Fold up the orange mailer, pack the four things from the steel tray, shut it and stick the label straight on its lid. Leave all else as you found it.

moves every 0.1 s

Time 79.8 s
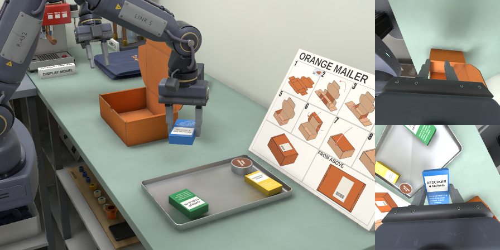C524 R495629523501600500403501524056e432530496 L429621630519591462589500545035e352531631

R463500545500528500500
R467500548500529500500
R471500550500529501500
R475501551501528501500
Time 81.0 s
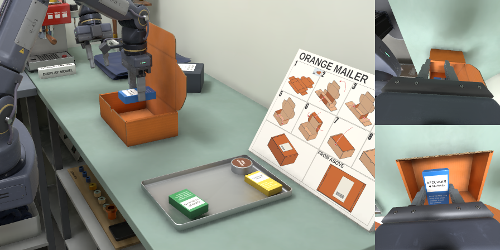C524 R461631592500600500455500589056e420534536 L429621631519591462589500546035e352531631

R482501544e491516532
R491500520e497508514
hold
hold
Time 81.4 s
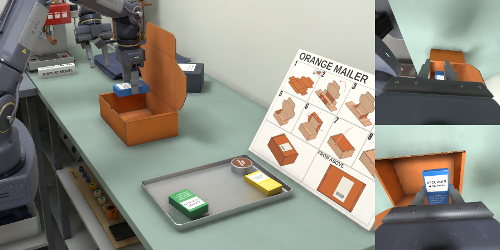C524 R456631604500600500454500589056e418538544 L429621631519591462589500546035e352531631

hold
hold
hold
R500499497
hold
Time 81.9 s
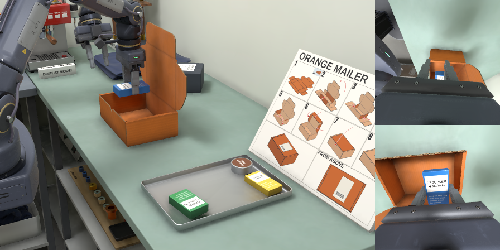C524 R456631604500600500454500589056e418538544 L429621631519591462589500546035e352531631

hold
hold
R501518499
R502537500
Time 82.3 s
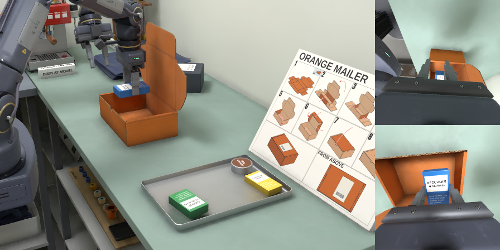C524 R457634603500600500454500589056e419539545 L429621631519591462589500545035e352531631

R501543500
R500538500
R499530499
R499522499500500500514
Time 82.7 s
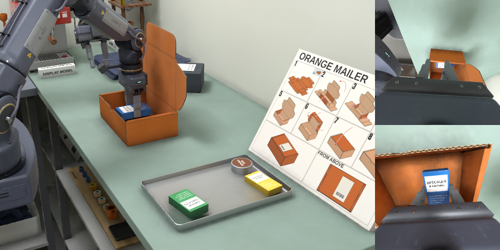C524 R457651604500600500454500589056e422546551 L429621631519591462589500546035e352531631

R500511499
hold
hold
R500499499
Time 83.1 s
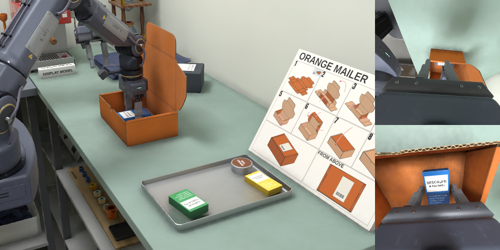C524 R457654604500600500454500589070e423548552 L429621631519591462589500545035e352531631

hold
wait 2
R500483499
R500467499
R499460499
